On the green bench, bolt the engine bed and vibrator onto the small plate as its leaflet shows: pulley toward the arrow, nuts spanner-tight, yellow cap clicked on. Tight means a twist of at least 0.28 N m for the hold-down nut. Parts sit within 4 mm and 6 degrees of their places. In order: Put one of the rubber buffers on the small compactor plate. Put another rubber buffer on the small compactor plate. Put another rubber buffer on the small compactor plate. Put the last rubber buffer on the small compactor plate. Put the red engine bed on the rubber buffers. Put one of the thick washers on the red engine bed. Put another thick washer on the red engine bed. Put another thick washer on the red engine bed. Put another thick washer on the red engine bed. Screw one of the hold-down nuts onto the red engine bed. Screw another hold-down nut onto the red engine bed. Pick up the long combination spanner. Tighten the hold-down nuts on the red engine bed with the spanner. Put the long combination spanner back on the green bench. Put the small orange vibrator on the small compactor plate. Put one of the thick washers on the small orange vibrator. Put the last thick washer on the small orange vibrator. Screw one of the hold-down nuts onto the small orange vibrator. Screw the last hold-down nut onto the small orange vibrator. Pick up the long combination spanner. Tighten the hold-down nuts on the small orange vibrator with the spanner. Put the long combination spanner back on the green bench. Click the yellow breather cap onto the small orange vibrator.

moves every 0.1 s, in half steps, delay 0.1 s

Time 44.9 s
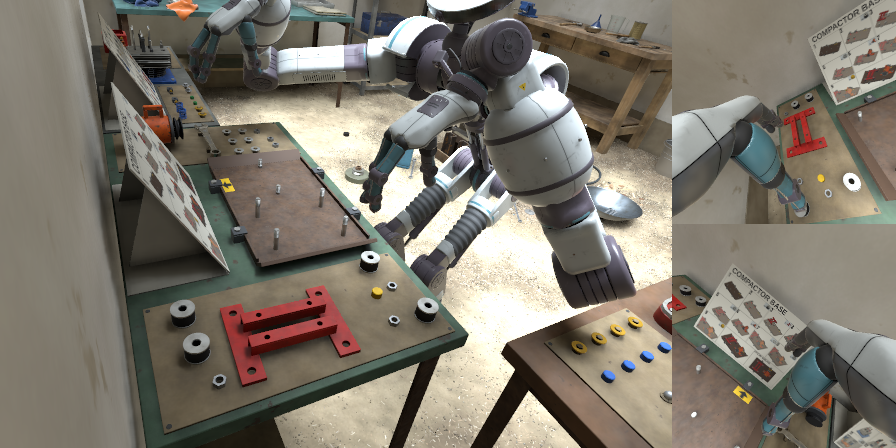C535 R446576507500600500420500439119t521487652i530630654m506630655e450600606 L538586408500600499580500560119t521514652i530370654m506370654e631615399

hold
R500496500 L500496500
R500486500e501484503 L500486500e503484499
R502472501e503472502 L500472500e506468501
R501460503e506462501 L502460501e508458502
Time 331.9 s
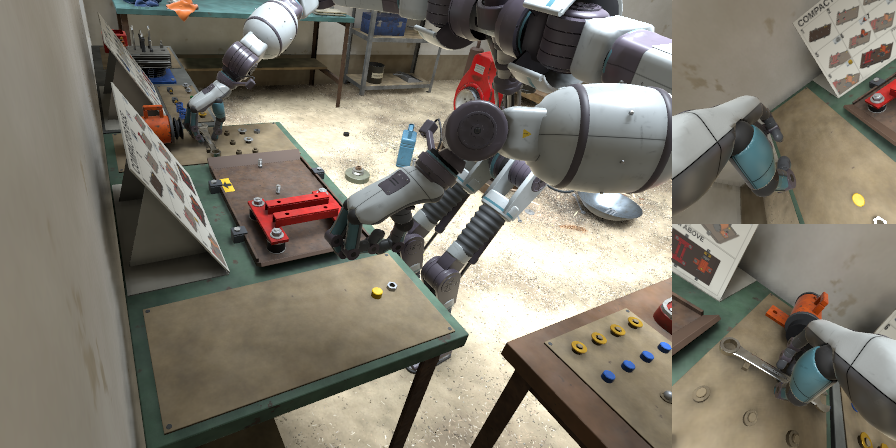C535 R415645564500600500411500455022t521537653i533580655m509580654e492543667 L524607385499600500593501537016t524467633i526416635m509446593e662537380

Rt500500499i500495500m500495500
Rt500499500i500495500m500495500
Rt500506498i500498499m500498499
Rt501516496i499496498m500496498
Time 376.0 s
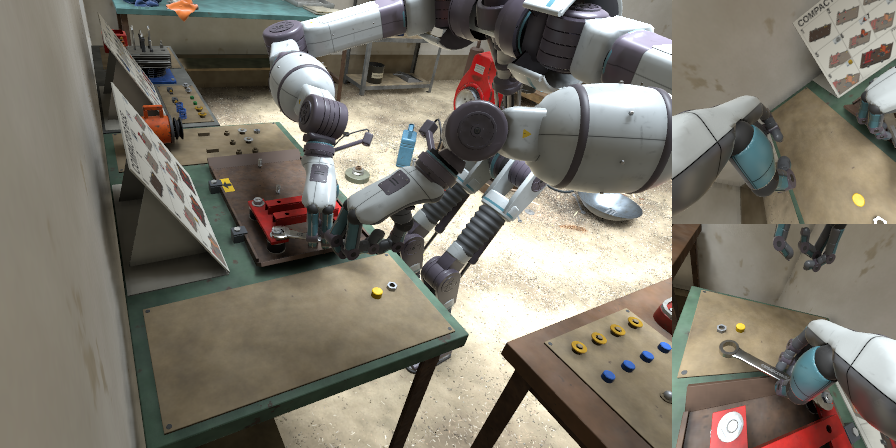C535 R507636435506600499489500401014t521541653i533575654m509575654e472573572 L524607385499600500593501537016t524467633i526416635m509446593e662537380

hold
hold
R499500493500508500500
R498500487500516500500
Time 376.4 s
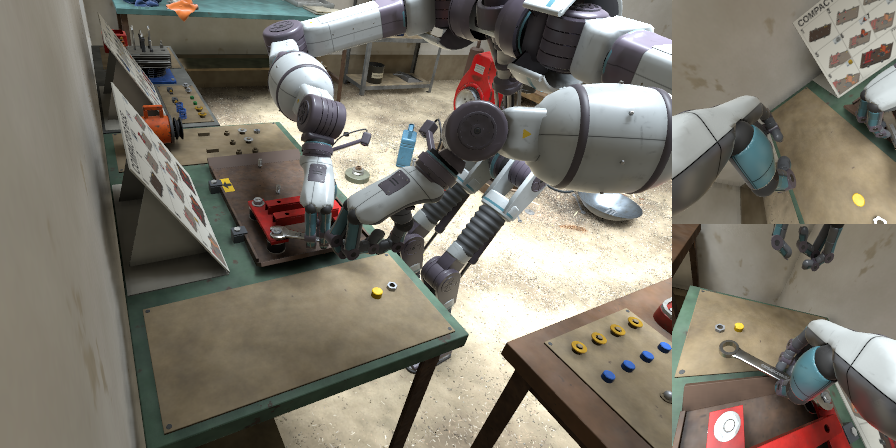C535 R507636435506600499489500401014t521541653i533575654m509575654e472573572 L524607385499600500593501537016t524467633i526416635m509446593e662537380

R498500487500518500500
R498498487500514500500
hold
hold
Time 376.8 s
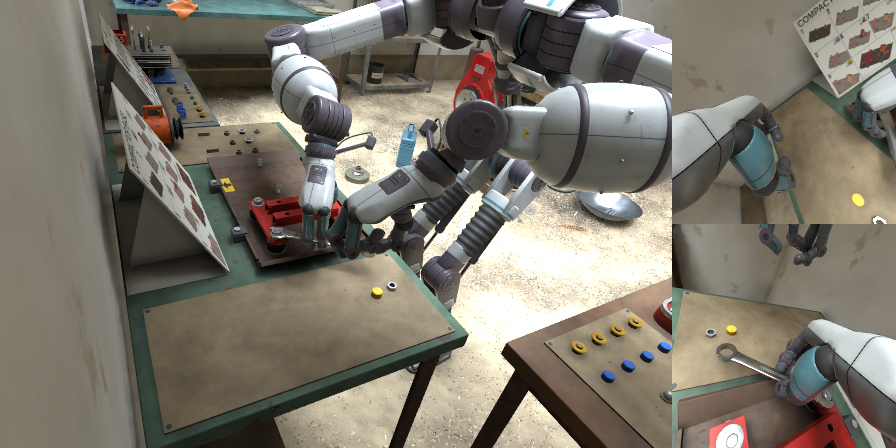C535 R507636434506600499478500402014t520539653i533573654m509575653e473575570 L524607385499600500593501537016t524467633i526416635m509446593e662537380

hold
R499498497499494502500
R499498502499490502500e494486506
R498498503500488500500
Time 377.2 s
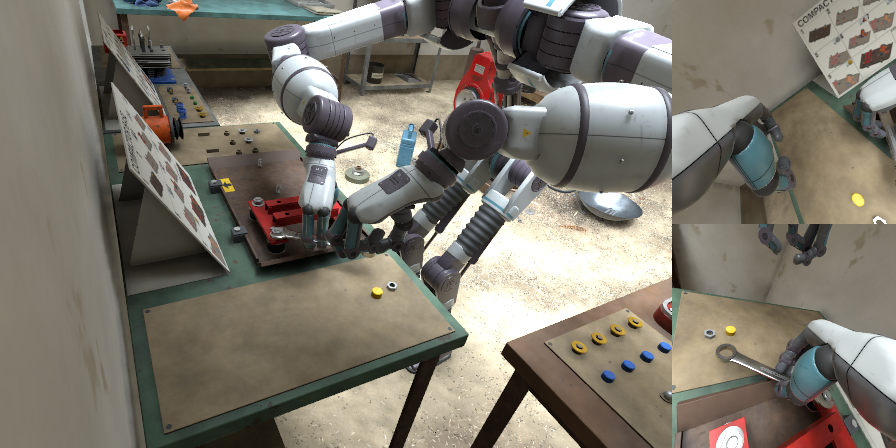C535 R507636434506600499479500402014t520539653i533573654m509574653e473575570 L524607385499600500593501537016t524467633i526416635m509446593e662537380

R500498504500490500500t504525492i499494498m500492497
R504500505500494500500
R510498503
R517498503t502523492i499491497m499491496
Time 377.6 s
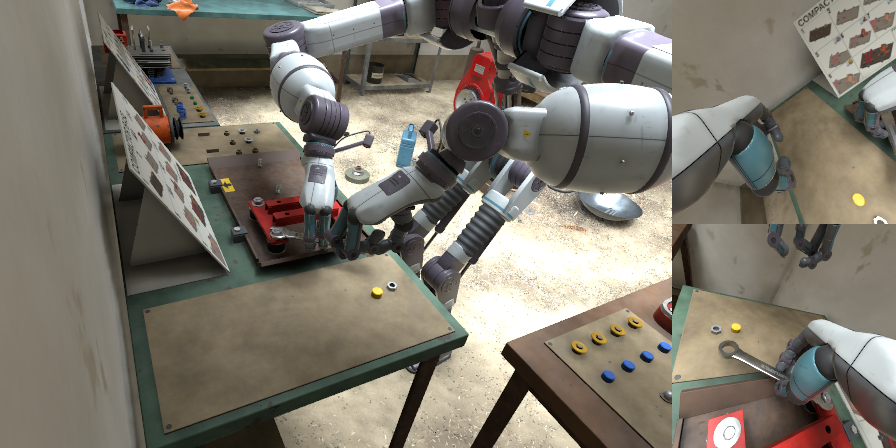C535 R507636434506600499485500401014t521540653i533575654m509575654e473573571 L524607385499600500593501537016t524467633i526416635m509446593e662537380

R521498503
R522498501
R521496500
R518492501
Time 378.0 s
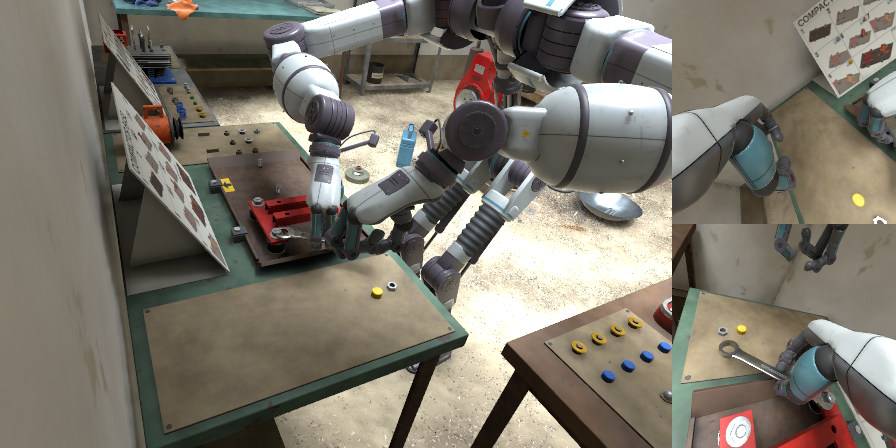C535 R510636435506600499486500401014t521541653i533575654m509575654e473574571 L524607385499600500593501537016t524467633i526416635m509446593e662537380

R512486502
R506478501
R502472501
R498464503e490474501
